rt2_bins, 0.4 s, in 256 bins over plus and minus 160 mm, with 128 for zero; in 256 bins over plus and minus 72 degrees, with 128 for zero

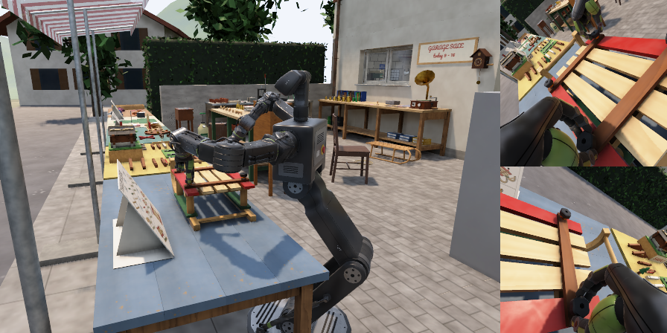R 410 -41 180, 0 0 -100, 98 20 0, 24, tips 14 28 124, 24 67 125, 7 66 125, -10 43 56, -22 42 51. L 397 306 181, 0 -1 -100, -50 87 -1, 23, tips 16 -27 124, 24 -64 125, 5 -66 125, -10 -43 56, -22 -42 51. Base. Camera -390 1444 592, 40 -88 -25, -91 -41 0

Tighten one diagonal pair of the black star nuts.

0 128 128 128 129 128 53 231 128 128 128 128 128 128 128 128 128 128 128 128 128 128 128 128 129 128 128 127 51 233 127 129 129 128 128 128 128 128 128 128 128 128 128 128 128 128 128 128
